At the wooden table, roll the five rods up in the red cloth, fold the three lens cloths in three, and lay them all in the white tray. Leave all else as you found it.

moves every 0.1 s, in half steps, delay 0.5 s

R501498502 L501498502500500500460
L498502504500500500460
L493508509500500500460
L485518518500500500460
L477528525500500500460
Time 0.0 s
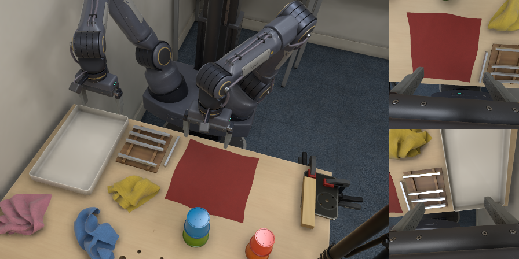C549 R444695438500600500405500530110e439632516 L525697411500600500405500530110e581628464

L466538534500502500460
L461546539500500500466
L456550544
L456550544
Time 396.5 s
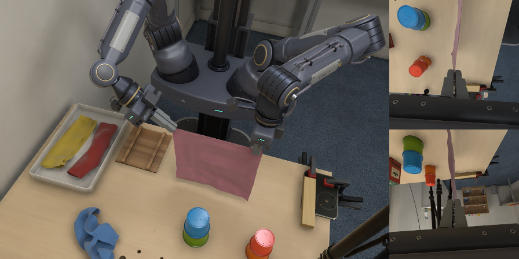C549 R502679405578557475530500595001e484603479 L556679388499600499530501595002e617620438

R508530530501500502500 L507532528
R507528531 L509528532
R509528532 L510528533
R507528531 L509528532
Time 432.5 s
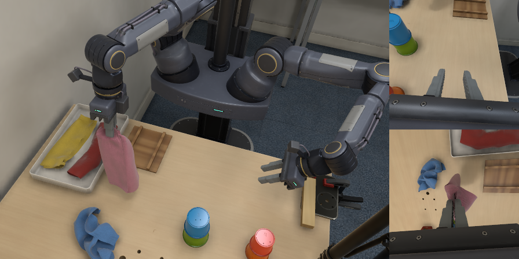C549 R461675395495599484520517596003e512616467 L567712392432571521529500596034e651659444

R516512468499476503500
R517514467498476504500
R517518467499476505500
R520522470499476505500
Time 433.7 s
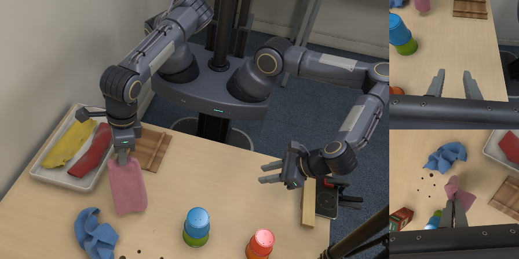C549 R470685379494598480468517593003e511624459 L567712392432571521529500596034e651659444

R526528524500498500500
R524526525
R525526527500500500500
R525526527500504500500
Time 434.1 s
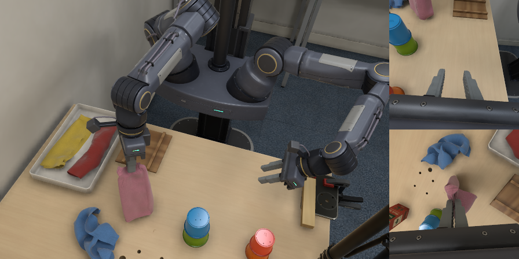C549 R476692380494598480467517593003e516624461 L567712392432571521529500596034e651659444

R524524525499508498500
R524524525498510497500e531508514
R522526526498512497500e531508514
R522526526497512499500
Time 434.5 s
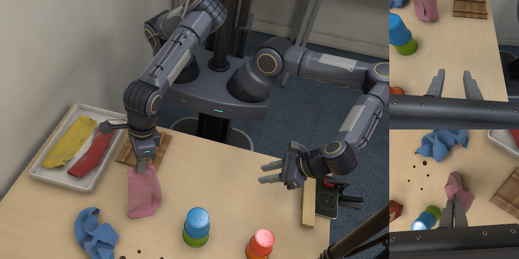C549 R481699384494598480466517592003e521624464 L567712392432571521529500596034e651659444

R523524528499510498500
R523526528499510498500
R522526526498510497500
R523526528496510498500
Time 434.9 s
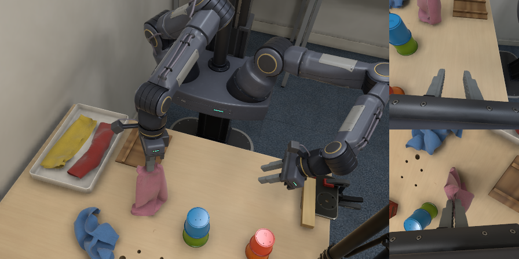C549 R486704389494598479472518594003e527625467 L567712392432571521529500596034e651659444

R522524529497510499500
R523524531499512498500
R522526529498512497500
R522526529498510497500
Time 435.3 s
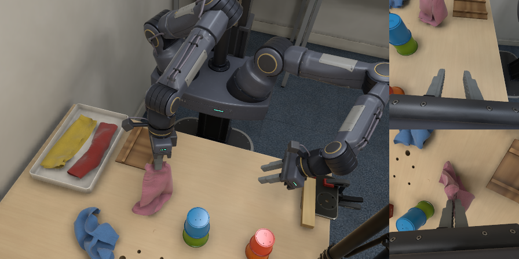C549 R491710394494598479479519596003e532625471 L567712392432571521529500596034e651659444

R522526529498510497500
R518522527499510498500e524512516
R517520525497510499500
R515516521497510499500
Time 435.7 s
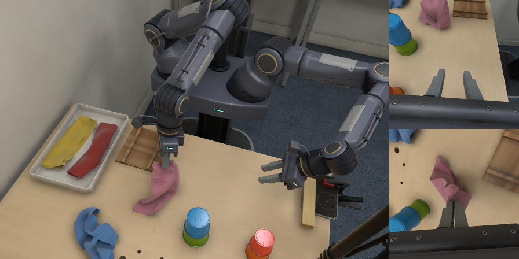C549 R496715400493597478487521597003e536626475 L567712392432571521529500596034e651659444

R514514520498512497500
R509512516498512497500
R509510511498510497500
R506506510499510498500
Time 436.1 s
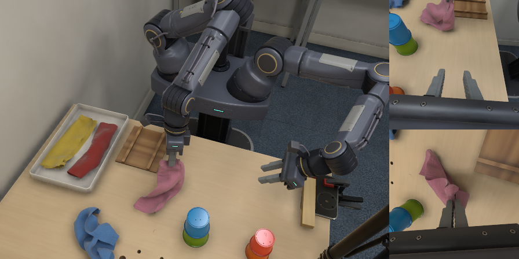C549 R501721405493597477494523597003e541627479 L567712392432571521529500596034e651659444

R504504507499510498500
R500502504
hold
hold
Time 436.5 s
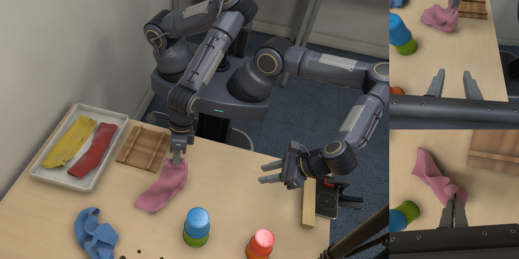C549 R503724408493597476503524597003e543628481 L567712392432571521529500596034e651659444

hold
hold
R500500504497502499500
R502504508497504499500
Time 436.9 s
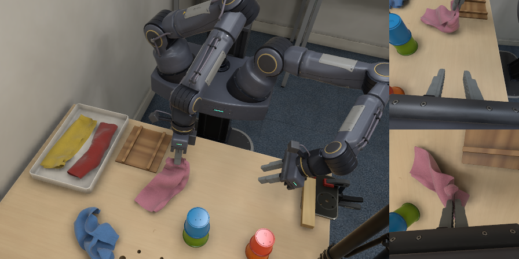C549 R504725409493597476508525597003e544629481 L567712392432571521529500596034e651659444

R504508511497504499500
R506510515496506500500
R509514520495508499500
R514518524495508499500
R513522527495506499500e517508518
